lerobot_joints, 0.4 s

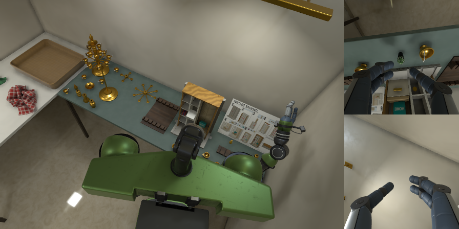R joints 51 10 135 93 -36 88, 499 -526 1446, 91 -38 16, -5 -51 -86, 33, tips 0 -25 145, 12 24 147, -12 24 147. L joints -52 -2 100 -51 -91 -65, 443 -47 894, 43 -16 -89, 51 85 10, 33, tips 0 26 146, 12 -25 147, -12 -25 147. Torso joints 709. Base. Camera -217 35 2276, 56 2 -83, 14 -99 6
{"right_j1.pos": 50.7, "right_j2.pos": 10.4, "right_j3.pos": 135.0, "right_j4.pos": 92.8, "right_j5.pos": -36.2, "right_j6.pos": 88.2, "right_grip.pos": 26, "right_thumb_x.pos": 0.0, "right_thumb_y.pos": -25.4, "right_thumb_z.pos": 145.2, "right_index_x.pos": 11.5, "right_index_y.pos": 24.4, "right_index_z.pos": 146.6, "right_middle_x.pos": -11.5, "right_middle_y.pos": 24.5, "right_middle_z.pos": 146.6, "left_j1.pos": -51.8, "left_j2.pos": -1.5, "left_j3.pos": 99.8, "left_j4.pos": -51.4, "left_j5.pos": -91.1, "left_j6.pos": -64.9, "left_grip.pos": 26, "left_thumb_x.pos": 0.0, "left_thumb_y.pos": 25.6, "left_thumb_z.pos": 145.8, "left_index_x.pos": 11.5, "left_index_y.pos": -24.6, "left_index_z.pos": 146.9, "left_middle_x.pos": -11.5, "left_middle_y.pos": -24.6, "left_middle_z.pos": 146.8, "t1.pos": 708.7, "forward.pos": 0.0, "left.pos": 0.0, "turn_left.pos": 0.0}

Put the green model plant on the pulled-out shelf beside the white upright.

{"right_j1.pos": 50.7, "right_j2.pos": 10.5, "right_j3.pos": 134.9, "right_j4.pos": 92.8, "right_j5.pos": -36.2, "right_j6.pos": 88.2, "right_grip.pos": 26, "right_thumb_x.pos": 0.0, "right_thumb_y.pos": -25.3, "right_thumb_z.pos": 145.9, "right_index_x.pos": 11.5, "right_index_y.pos": 24.5, "right_index_z.pos": 146.6, "right_middle_x.pos": -11.5, "right_middle_y.pos": 25.7, "right_middle_z.pos": 147.1, "left_j1.pos": -50.8, "left_j2.pos": 0.3, "left_j3.pos": 93.0, "left_j4.pos": -51.3, "left_j5.pos": -87.2, "left_j6.pos": -61.7, "left_grip.pos": 27, "left_thumb_x.pos": 0.0, "left_thumb_y.pos": 25.7, "left_thumb_z.pos": 145.7, "left_index_x.pos": 11.5, "left_index_y.pos": -25.3, "left_index_z.pos": 146.8, "left_middle_x.pos": -11.5, "left_middle_y.pos": -25.4, "left_middle_z.pos": 146.7, "t1.pos": 708.7, "forward.pos": 0.0, "left.pos": 0.0, "turn_left.pos": 0.0}
